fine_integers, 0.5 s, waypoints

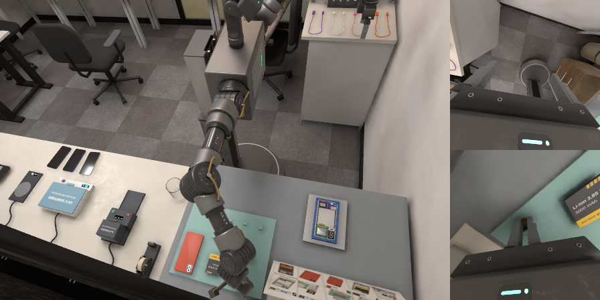R 215 -829 21, 0 0 -100, -88 48 0, 11. L 560 303 302, 0 0 -100, 0 -100 0, 110. Base. Camera 364 -984 1128, -26 52 -81, 96 25 -14
21518,-82855,2073,15992,-27013,21,1115,55991,30310,30156,31415,5,14,11000,0,0,0

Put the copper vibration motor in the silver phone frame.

21564,-81178,4529,15506,-27288,16,838,55999,30316,30153,31414,4,16,11000,2,4,3
